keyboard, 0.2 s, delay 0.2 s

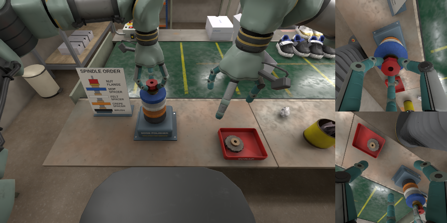R 165 289 287, 0 100 0, -100 0 -1, 113, tips 0 -65 147, 56 32 147, -56 32 147. L -56 334 407, 0 100 -1, -15 1 99, 36, tips 0 25 146, 23 -15 146, -23 -12 146. Base. Head 0 50. Camera 1384, 0 77 64, 100 0 0

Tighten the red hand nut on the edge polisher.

L> e24 x15
